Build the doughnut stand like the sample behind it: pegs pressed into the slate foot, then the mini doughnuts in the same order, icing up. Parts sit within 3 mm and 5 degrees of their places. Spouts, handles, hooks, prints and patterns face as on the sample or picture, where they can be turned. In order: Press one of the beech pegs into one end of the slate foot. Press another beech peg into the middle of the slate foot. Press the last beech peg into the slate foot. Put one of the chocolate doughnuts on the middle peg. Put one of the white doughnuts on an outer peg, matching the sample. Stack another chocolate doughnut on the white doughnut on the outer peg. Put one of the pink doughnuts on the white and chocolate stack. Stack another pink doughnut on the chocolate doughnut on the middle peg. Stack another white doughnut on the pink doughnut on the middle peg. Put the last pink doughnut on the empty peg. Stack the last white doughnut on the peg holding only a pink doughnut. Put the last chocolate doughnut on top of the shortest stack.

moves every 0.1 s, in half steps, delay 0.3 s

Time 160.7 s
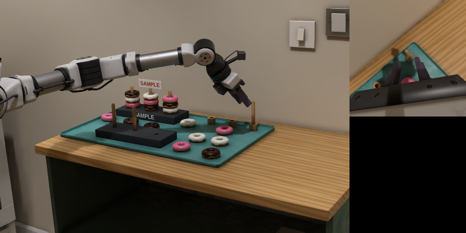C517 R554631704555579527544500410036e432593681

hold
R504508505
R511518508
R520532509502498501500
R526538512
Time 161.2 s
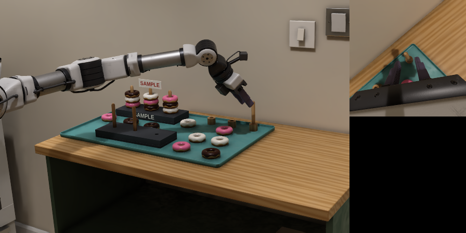C517 R554631704556579527544500410036e433594680

R526538512
R523534512
R519526508
R515520506
hold
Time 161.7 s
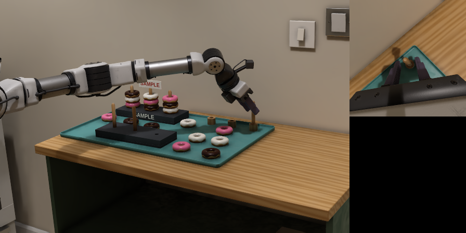C517 R560640707555579528544501410036e439597673

hold
hold
R499500502500500500464
hold
hold
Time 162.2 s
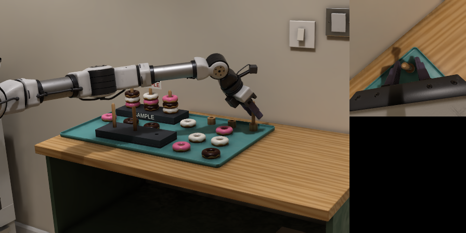C517 R562642708555579528544501410036e442598670

hold
hold
hold
hold
hold
hold
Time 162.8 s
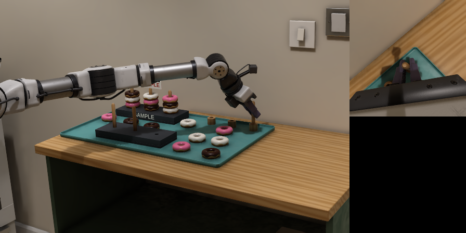C517 R562642708555579528544501410011e442598670

hold
R500486500
R500468500
R498444499
R494434499
R478438495500496500500
R457452490500494500500
R430476487500492500500
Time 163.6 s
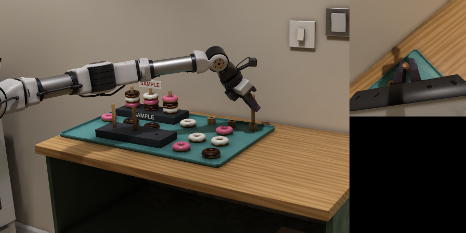C517 R561633708555579528544501410011e441593671

R409494482500490500500
R395506479500486500500
R390508476497486501500e405510565
R387510477497486501500
R387510477499486502500
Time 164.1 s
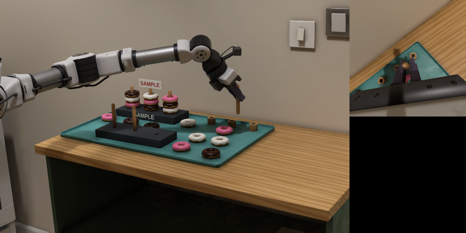C517 R544627704553578533551501414011e423591688

R388510475499486502500
R388510475499486502500
R387510477499484502500
R387510477499484502500
R390508476500486500500
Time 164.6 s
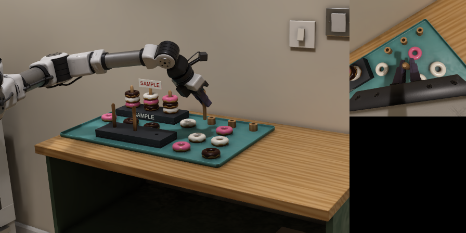C517 R516629698549578538561500421011e401592699

R394508476500486500500
R409508480497488501500
R426510485497490501500
R452514492499490502500
R473516495499490502500
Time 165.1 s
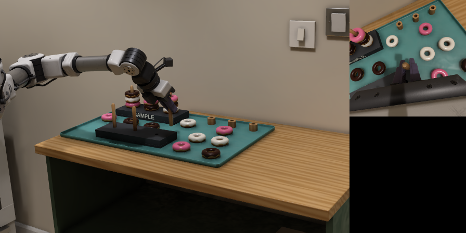C517 R490630692544578544570500429011e382593704

R490512497
R498506499500498500500
hold
hold
R498508499
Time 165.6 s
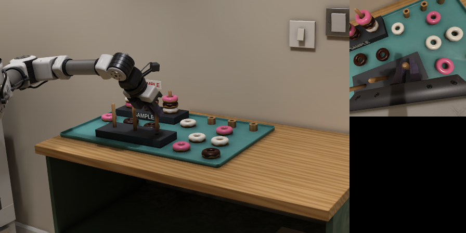C517 R483633691541579546574500433011e378594704

R497516501
R497522501
R499524502
R500524500
R501526498
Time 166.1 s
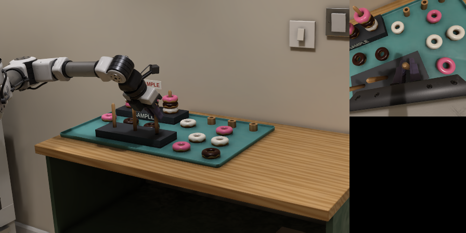C517 R482636691541579546574500433011e378596704

R501528498
R501528498
R501522498
R501520498496500503500
hold
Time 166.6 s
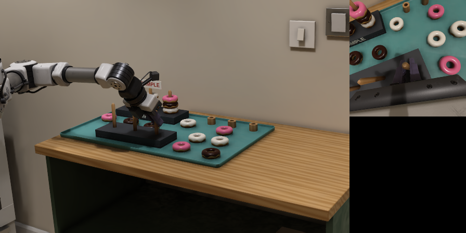C517 R482640691542578547574500433011e378598704

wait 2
R501516498
R500510500
R501506498
R501500498499500502525
R501500498499500502500
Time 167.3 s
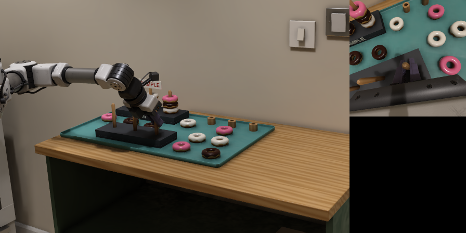C517 R482640691542578546574500433011e378598704

hold
hold
hold
hold
hold
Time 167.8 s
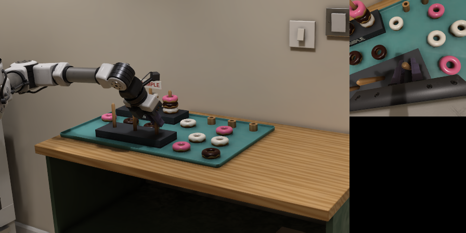C517 R482640690541579546574500433036e378598704

hold
R500486500500500500532
R499468502
R498446508499502502500
R496434516498504504500
R491436534495510504500
R485452549494516506500
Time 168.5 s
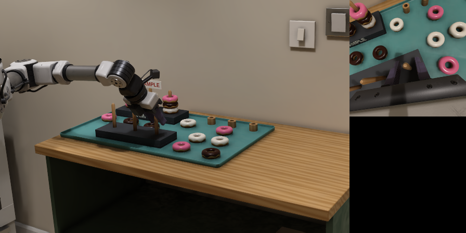C517 R482636691541579546574500433041e378595704

R479480573492520510500
R476506585491524513500
R476534590488528514500
R477552583489528512500
R482564563492522510500
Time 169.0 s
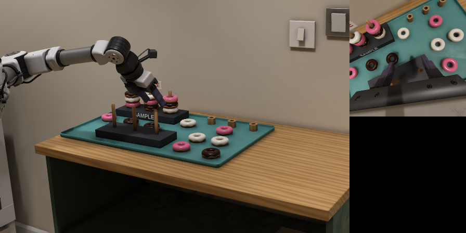C517 R479625703541583537566501425068e368592704

R487566541496516507500
R493556517497510505500
R495540509
R499520502
R500508500500500500500
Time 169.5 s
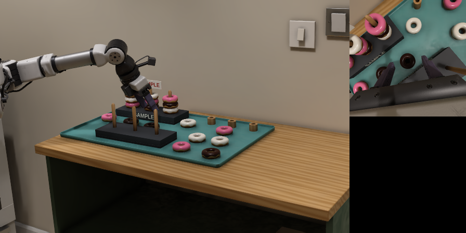C517 R474639719539589523550500413068e362600704

hold
hold
hold
R504512502
R505526503500500500497
R507540504
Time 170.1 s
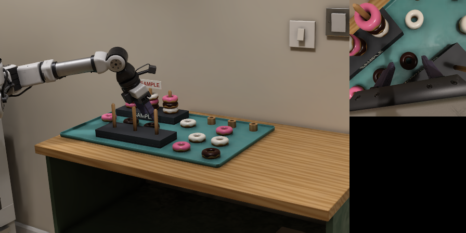C517 R474642719539590522549500413068e362601703

R509542505
R509536505
R505526503
R502514501500500500497
hold
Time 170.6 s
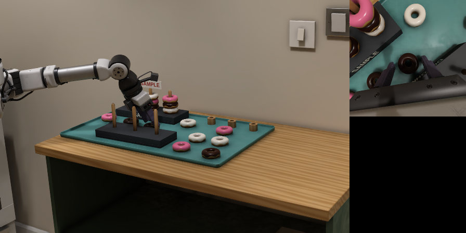C517 R476651720539590522549500413065e364605703

R500500500500500500497
hold
R500500500500500500497
hold
R500500500500500500497
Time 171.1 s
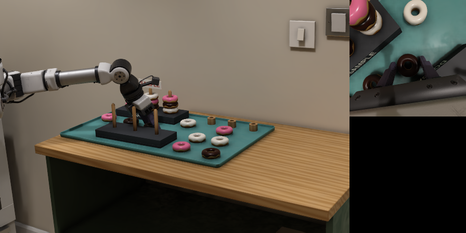C517 R476653720539590522549500413056e364606703

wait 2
R500486500
R500472500500500500497
R499450497500500500496
R497434494500498500508
R492416486500492500508
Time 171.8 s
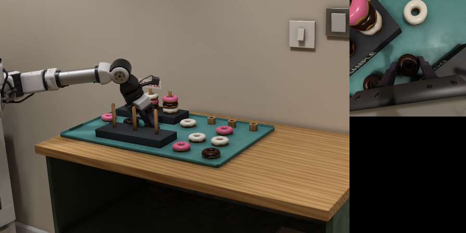C517 R476651720539590522549500413053e364604703

R485410478500486500500
R474412463500480500500
R466424450500474500500
R462440440500468500500
R460454439500466500500
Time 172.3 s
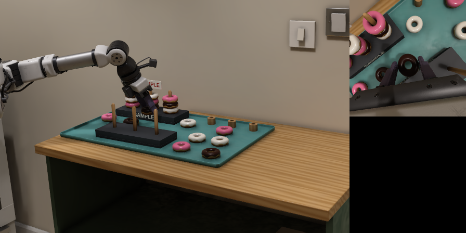C517 R473630716537590525556500417051e363594704

R466474450499470502500
R473494462499476502500
R485512478499484502508
R492520489500490500500
hold
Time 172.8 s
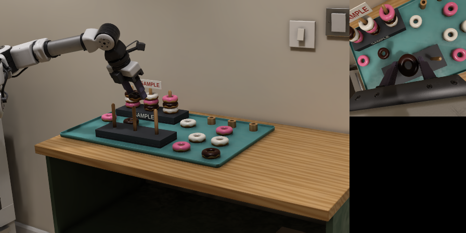C517 R465620703530590533574500433051e362585703

R500506500
hold
hold
hold
hold
R502512501
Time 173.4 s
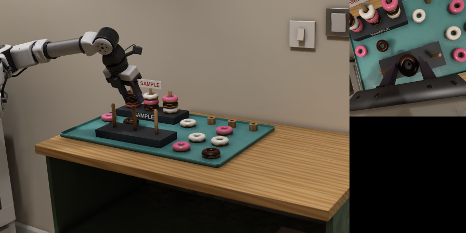C517 R463623701527590535578500438050e362586703

R502524501497500501508
R502538501
R500548500
R500560500
R500566500
R500562500
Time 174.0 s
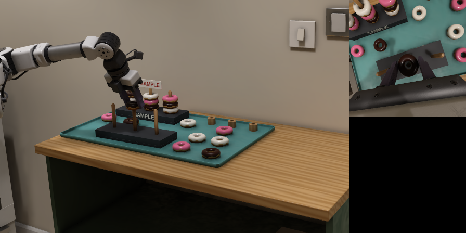C517 R464630701527590534578500438049e361589703

R500554500
R500540500
R498528499e498524499
R500514500e503516499
R501508498500500500519
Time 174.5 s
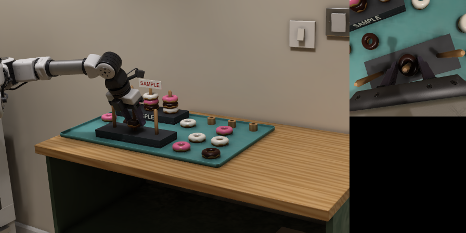C517 R464645701527590534578500438049e361596703

R500502500
hold
hold
hold
hold
